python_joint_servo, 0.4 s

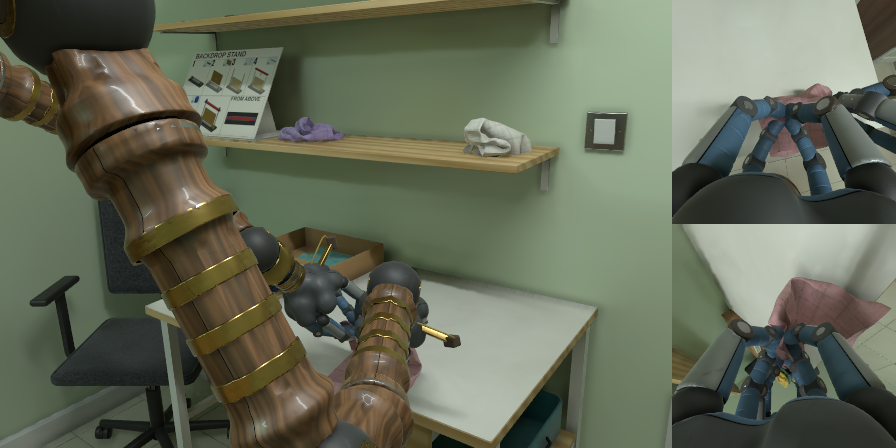R joints 94 32 -114 111 37 -48 -120, 660 -182 96, 61 42 -67, -72 65 -25, 6, tips 0 -13 174, 10 2 173, 1 12 174, -10 -3 174. L joints 22 67 -121 104 9 -63 -115, 659 -95 97, 65 -26 -72, 40 -69 61, 4, tips 0 12 175, 11 3 173, -2 -12 174, -12 0 175. Torso joints 452. Base. Camera -189 -724 617, 76 59 -28, 61 -79 -4
right.servo_j([1.636, 0.561, -1.982, 1.932, 0.641, -0.839, -2.098])
right.gripper.move(0.006)
right.move_thumb(0.000, -0.013, 0.174)
right.move_index(0.010, 0.002, 0.173)
right.move_middle(0.001, 0.012, 0.174)
right.move_ring(-0.010, -0.003, 0.174)
left.servo_j([0.375, 1.170, -2.114, 1.808, 0.161, -1.100, -2.008])
left.gripper.move(0.004)
left.move_thumb(0.000, 0.012, 0.175)
left.move_index(0.011, 0.003, 0.173)
left.move_middle(-0.002, -0.012, 0.174)
left.move_ring(-0.012, 0.000, 0.175)
torso.move(0.452)
base.move(0.000, 0.000, 0.000)

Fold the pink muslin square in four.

right.servo_j([1.632, 0.566, -1.978, 1.930, 0.650, -0.840, -2.100])
right.gripper.move(0.024)
right.move_thumb(0.000, -0.023, 0.179)
right.move_index(0.023, 0.000, 0.179)
right.move_middle(0.000, 0.023, 0.179)
right.move_ring(-0.023, 0.000, 0.179)
left.servo_j([0.374, 1.170, -2.113, 1.805, 0.164, -1.100, -2.009])
left.gripper.move(0.000)
left.move_thumb(0.000, -0.002, 0.165)
left.move_index(-0.011, 0.000, 0.158)
left.move_middle(0.000, 0.012, 0.157)
left.move_ring(0.012, 0.000, 0.157)
